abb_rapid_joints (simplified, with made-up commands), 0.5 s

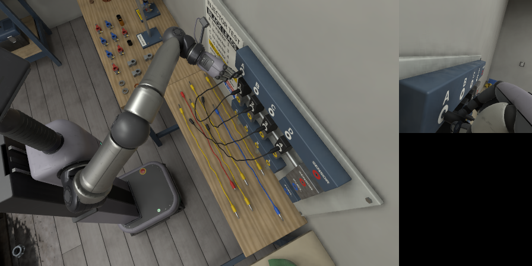R joints 131 -1 56 62 76 101 -38, 623 -61 1232, 66 -24 -71, -1 -95 31, 0, tips 12 32 103, 13 51 105, 5 38 52, -8 36 47. Torso joints 777. Base. Camera 375 -426 1819, 10 38 -92, 89 -45 -8
MoveAbsJ [130.7,-0.7,55.5,62.4,75.6,100.7,-37.5], v10, fine, tool0;
g_MoveTo 0.0;
Set_thumb [11.8,32.0,103.3];
Set_index [13.0,51.4,105.0];
Set_middle [5.1,37.8,52.2];
Set_ring [-8.2,35.8,46.9];
Set_torso [777.4];
Set_base [0.0,0.0,0.0];

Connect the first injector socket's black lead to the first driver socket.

MoveAbsJ [129.6,-2.8,53.4,60.4,73.6,100.5,-39.8], v20, fine, tool0;
Set_thumb [17.6,56.7,90.5];
Set_index [18.4,24.1,91.0];
Set_ring [-8.2,35.3,47.3];
Set_base [0.1,0.0,0.0];
